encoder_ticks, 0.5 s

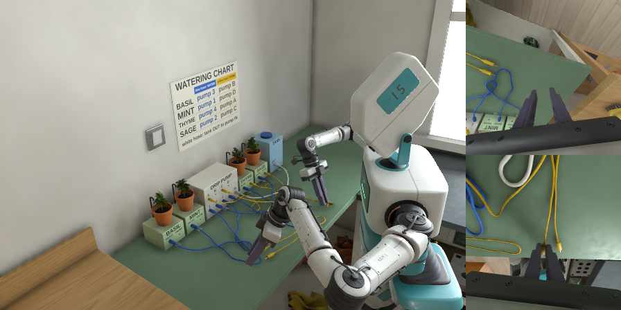R joints 63 77 -62 128 110 -96 -91, 261 -265 31, -32 25 -92, -61 -79 0, 11. L joints 94 56 -77 121 75 -91 62, 496 231 135, 47 0 -88, 1 100 1, 31. Torso joints 269. Base. Camera 329 1154 955, 19 -88 -44, -98 -19 -6
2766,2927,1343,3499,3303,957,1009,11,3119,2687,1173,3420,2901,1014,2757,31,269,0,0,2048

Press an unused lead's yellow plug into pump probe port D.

2864,2936,1333,3433,3340,1018,1301,0,3122,2686,1175,3418,2904,1012,2756,31,267,0,0,2048
